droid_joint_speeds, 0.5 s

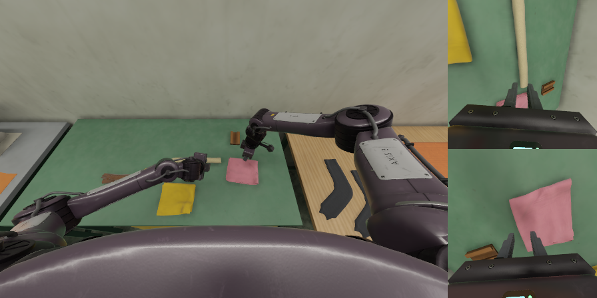R joints 80 21 -116 68 -53 2 70, 545 -121 951, 5 8 -100, -94 34 -2, 34. L joints 28 44 -65 111 -25 -59 -4, 472 94 1001, 56 -11 -82, 80 -16 57, 20. Torso joints 944. Base. Head 0 56. Camera 128 0 1643, 55 0 -83, 0 -100 0

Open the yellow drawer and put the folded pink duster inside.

[-0.03, -0.31, -0.14, -0.39, -0.09, 0.19, -0.35, 0.69, 0.00, 0.00, 0.00, 0.00, 0.00, 0.00, 0.00, 0.82, 0.000, 0.000, 0.000, 0.000, 0.00, 0.00]
